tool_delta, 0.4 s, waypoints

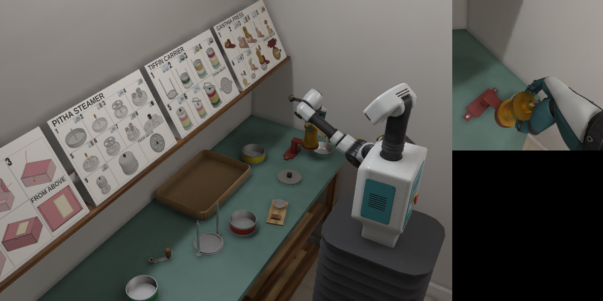R 401 1264 2041, 1 100 1, 40 -1 92, 62, tips 16 9 124, 24 86 126, 6 85 126, -10 43 56, -22 42 51. Base. Camera 1457, 0 57 82, 100 0 0

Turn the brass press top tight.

R498501500498499587485t499522498i499489499m501489498r500500500l500500500 B500500500
